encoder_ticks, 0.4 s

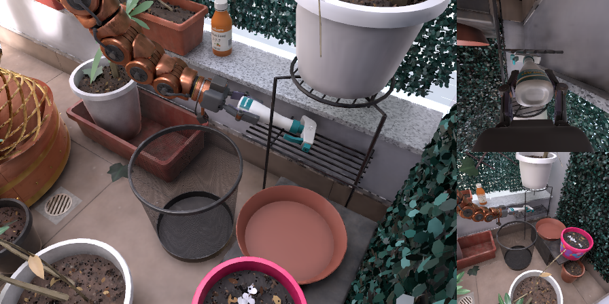R joints 24 25 -10 20 25 -16 -9, 843 -253 311, 86 -41 -29, 42 91 -5, 50. Torso joints 90. Camera 651 -895 919, 12 65 -75, 98 -20 -1
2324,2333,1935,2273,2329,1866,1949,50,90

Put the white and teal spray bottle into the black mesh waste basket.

2275,2266,1931,2312,2376,1942,1983,41,90
